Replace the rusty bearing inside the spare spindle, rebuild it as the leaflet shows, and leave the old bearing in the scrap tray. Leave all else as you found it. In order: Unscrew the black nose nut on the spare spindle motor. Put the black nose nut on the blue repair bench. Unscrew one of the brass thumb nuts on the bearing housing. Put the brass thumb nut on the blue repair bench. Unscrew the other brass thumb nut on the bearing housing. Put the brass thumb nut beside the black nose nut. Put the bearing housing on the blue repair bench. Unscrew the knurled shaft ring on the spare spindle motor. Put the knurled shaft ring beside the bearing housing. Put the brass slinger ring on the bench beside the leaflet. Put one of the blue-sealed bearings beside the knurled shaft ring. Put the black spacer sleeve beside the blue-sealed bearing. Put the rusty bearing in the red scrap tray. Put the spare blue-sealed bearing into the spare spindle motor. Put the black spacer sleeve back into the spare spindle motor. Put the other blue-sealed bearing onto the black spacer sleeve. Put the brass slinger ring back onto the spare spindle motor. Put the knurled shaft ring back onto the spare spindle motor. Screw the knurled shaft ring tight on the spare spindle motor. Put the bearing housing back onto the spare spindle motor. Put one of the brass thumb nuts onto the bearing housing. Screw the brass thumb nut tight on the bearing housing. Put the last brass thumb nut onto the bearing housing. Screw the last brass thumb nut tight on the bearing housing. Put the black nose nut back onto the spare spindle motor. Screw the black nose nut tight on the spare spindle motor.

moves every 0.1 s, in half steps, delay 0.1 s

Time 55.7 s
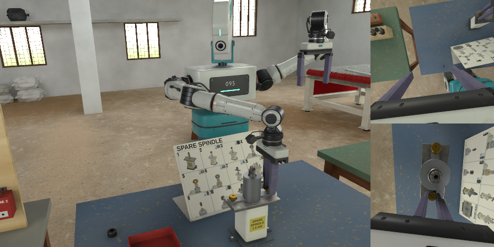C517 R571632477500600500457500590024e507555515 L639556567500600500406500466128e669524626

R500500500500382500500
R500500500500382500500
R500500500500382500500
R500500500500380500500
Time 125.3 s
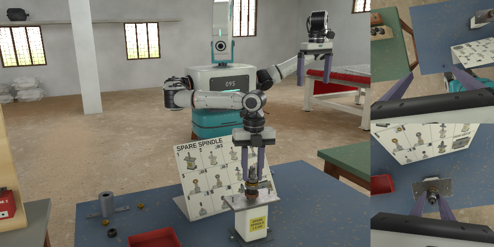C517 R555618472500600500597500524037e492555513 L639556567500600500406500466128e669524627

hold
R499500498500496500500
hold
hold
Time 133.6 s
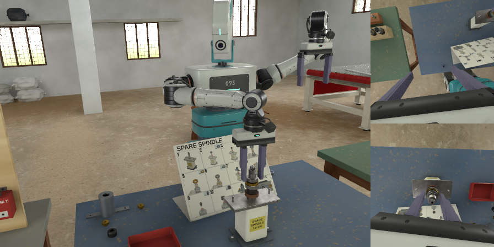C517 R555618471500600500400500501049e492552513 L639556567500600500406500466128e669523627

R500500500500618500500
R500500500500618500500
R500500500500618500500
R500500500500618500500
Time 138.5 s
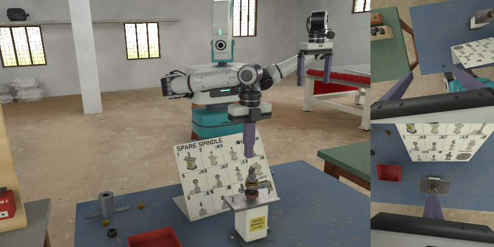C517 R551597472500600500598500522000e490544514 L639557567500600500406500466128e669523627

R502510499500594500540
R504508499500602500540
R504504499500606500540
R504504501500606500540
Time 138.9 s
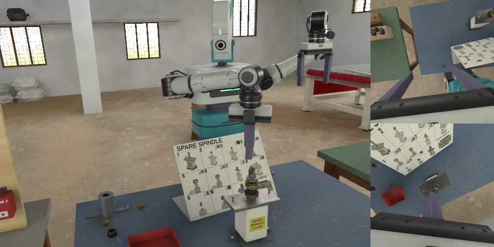C517 R552599472500600500588500452006e491544514 L639556567500600500406500466128e669523627

R504504501499606498531
R504504499499606498500
R504504499500606500500
R504504499502606499500
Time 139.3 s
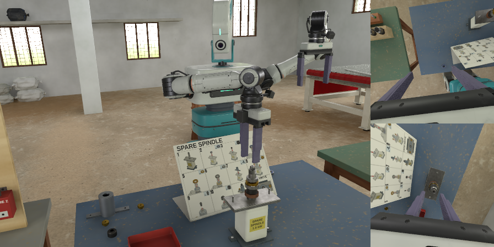C517 R553600472500600500526500404048e492544514 L639556567500600500406500466128e669523627

R504502499500606500500
R504504501500606500500
R504504501499606498500e500494500
R504504499499606498500
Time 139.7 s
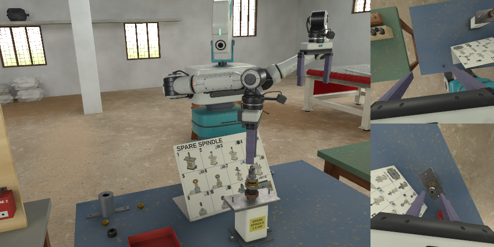C517 R554601472500600500449500414048e492544514 L639556567500600500406500466128e669523627

R504502499500606500500
R504504499500604500500
R504506499500598500500
R502508499500586500500
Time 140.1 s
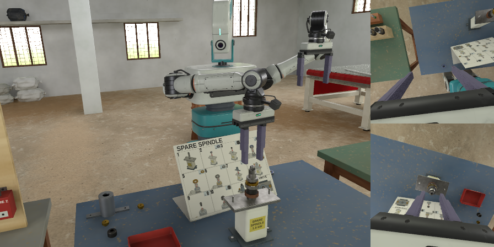C517 R554602471500600500403500476048e493543514 L639556567500600500406500466128e669523627

R502506499500552500500
hold
hold
hold
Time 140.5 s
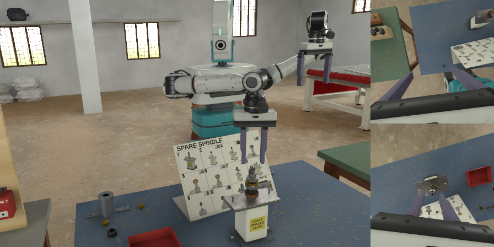C517 R555603471500600500400500508048e493544514 L639556567500600500406500466128e669523627

R500512500
R500526500500500500500
R498536501
R499540503
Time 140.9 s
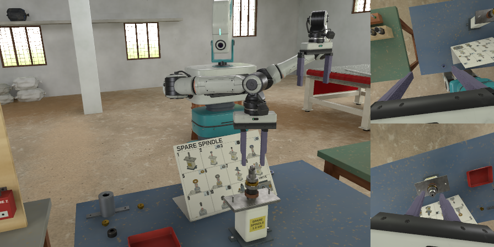C517 R555606471500600500400500508048e493546514 L639556567500600500406500466128e669523627

R500540500
R500538500
R500534500
R500528500
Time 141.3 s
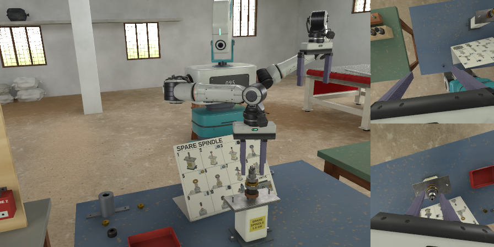C517 R555615471500600500400500508048e492550513 L639556567500600500406500466128e669523627

R500516500
R500506500500500500460
R500500500500500500460
R500500500500500500460
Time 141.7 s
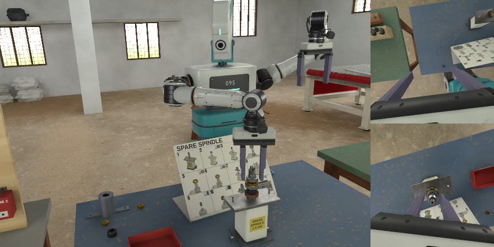C517 R555618471500600500400500508048e492551513 L639556567500600500406500466128e669523627

R500498500500500500460
R500498500500500500490
R500498500500500500490
R500498500500492500490
R500498500500454500500
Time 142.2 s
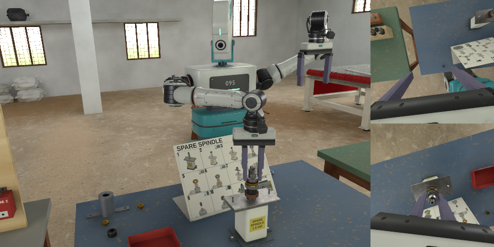C517 R555618471500600500400500507036e492551513 L639556567500600500406500466128e669523627

R500498500500412500500
R501498502500388500490
R500500500500386500490
R500500500500386500490
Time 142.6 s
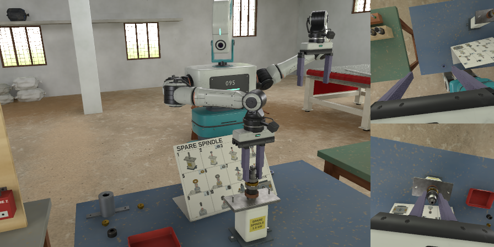C517 R555618471500600500415500447038e492552513 L639556567500600500406500466128e669523627

R500500500500386500500
R500500500500386500500
R500500500500386500500
R500500500500386500500e502498499
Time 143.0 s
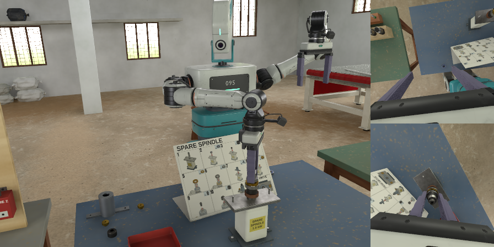C517 R555618471500600500483500401037e492552513 L639556567500600500406500466128e669523627

R500500500500388500490
R500500500500386500490
R500500500500386500490
R500498500500382500490
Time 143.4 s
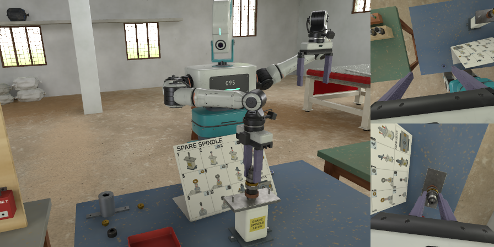C517 R555618471500600500561500421038e492553513 L639556567500600500406500466128e669523627

R500496500500380500500
R500494500500380500500
R501492502498384501500
R501494502498428501500
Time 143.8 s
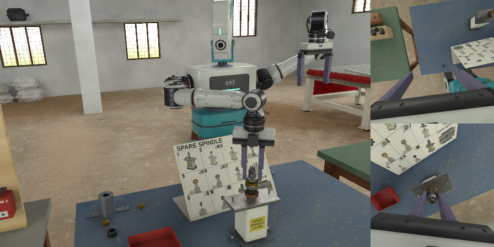C517 R555617471500600500600500497037e492553513 L639557567500600500406500466128e669523627

R500494500500472500500
hold
hold
R500484500500500500500
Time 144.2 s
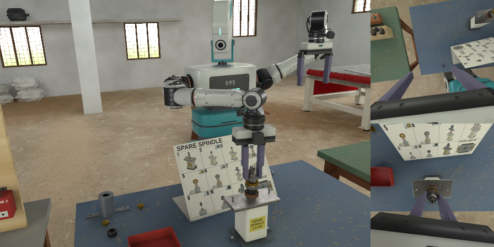C517 R555616471500600500598500518037e492553513 L639556567500600500406500466128e669523627

R500464500
R501444502
R498436501500502500500
R490432501500506500500
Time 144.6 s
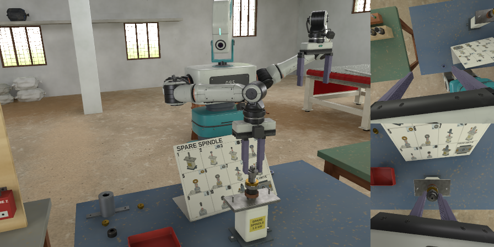C517 R555607471500600500598500518037e493548513 L639556567500600500406500466128e669523627

R480438505500512500500
R453456510500518500500
R425474515501522502500
R399494520502526499500e397496508
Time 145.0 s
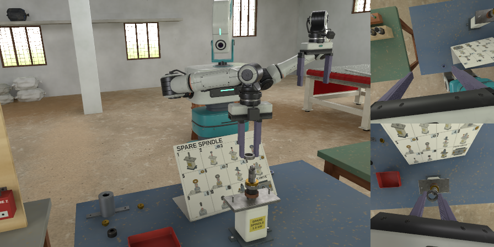C517 R547596473500600499600500508037e483543514 L639557567500600500406500466128e669523627

R385510523502530499500e383504517
R380526526503532501500
R382536526503534501500
R381544524503534501500
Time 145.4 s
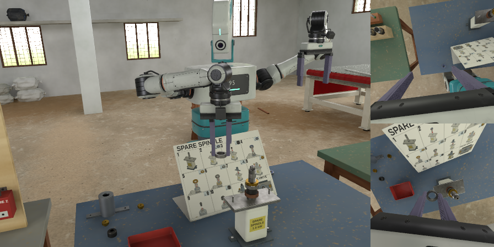C517 R523599478500600499599499485037e457546519 L639556567500600500406500466128e669523627

R383548523503532501500
R386550525503532501500
R388554524502534499500
R390558523500534500500
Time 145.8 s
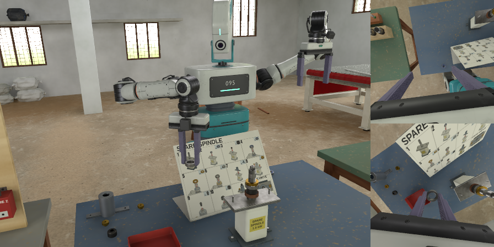C517 R497610483500600500592500461037e436553531 L639556567500600500406500466128e669523627

R392562524501532502500
R395564521501532502500
R397568521500532500500
R400572522500532500500
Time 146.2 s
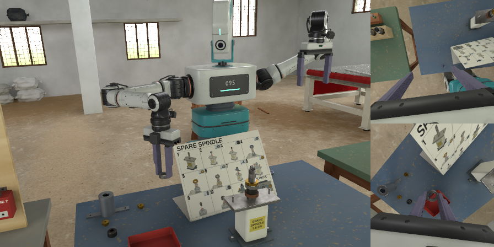C517 R474624488500600500579500439037e422558547 L639556567500600500406500466128e669523627

R402574521500532500500
R405580520500532500500
R411586518501532502500
R419592515501534502500
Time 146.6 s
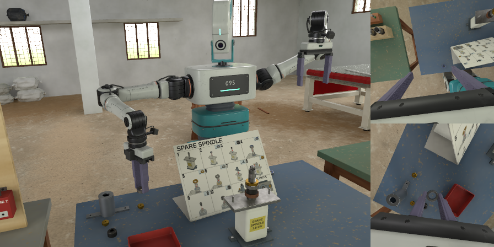C517 R452641493501600500562500421037e416560558 L639556567500600500406500466128e669523627

R429596514498532501500
R445592513498528501500
R463584509498524501500
R482566504500518500500
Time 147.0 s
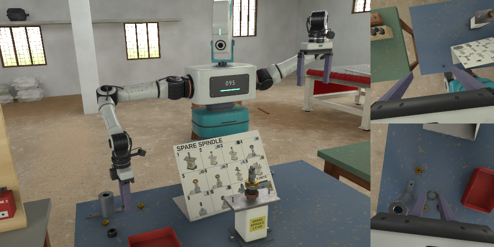C517 R438661496500600500542500409037e416561559 L639556567500600500406500466128e669523627

R494546500500510500500
R497532499
R500524500498502501500
R501514502
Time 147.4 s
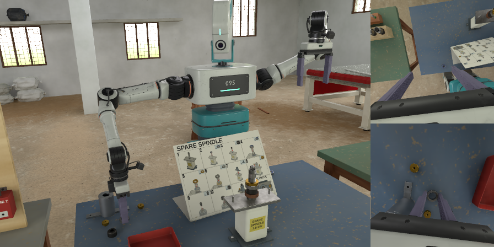C517 R437671496500600500536500407037e417563556 L639556567500600500406500466128e669523627

R501506502500500500500
hold
hold
R501506502500500500512
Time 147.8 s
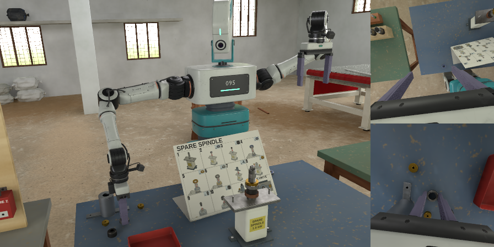C517 R437672496500600500535500406037e417563556 L639557567500600500406500466128e669523627

hold
hold
hold
R502490499500498500509
R502472499
